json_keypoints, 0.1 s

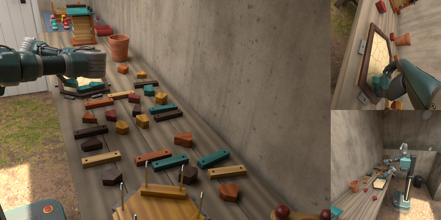R 348 208 66, 42 -35 -83, 63 77 -1, 44, tips 15 16 125, 24 75 125, 6 75 125, -10 43 55, -22 42 51. Base. Camera 165 -984 625, 43 73 -52, 88 -48 5
{"arm": {"points": [297.1, 250.4, 166.0, 327.6, 183.4, 66.0, 368.0, 232.7, 65.7], "thumb": [15.3, 16.3, 124.8], "index": [24.3, 75.3, 125.1], "middle": [6.2, 74.9, 125.3], "ring": [-10.2, 42.6, 55.4], "little": [-22.1, 42.1, 50.5]}, "base": [0.0, 0.0, 0.000]}

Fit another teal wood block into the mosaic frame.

{"arm": {"points": [297.0, 250.3, 157.1, 332.1, 188.8, 57.1, 363.4, 226.8, 56.8], "thumb": [15.8, 27.3, 123.6], "index": [23.6, 69.0, 124.5], "middle": [6.2, 70.0, 124.1], "ring": [-10.5, 42.4, 55.4], "little": [-21.5, 41.6, 51.0]}, "base": [0.0, 0.1, 0.000]}
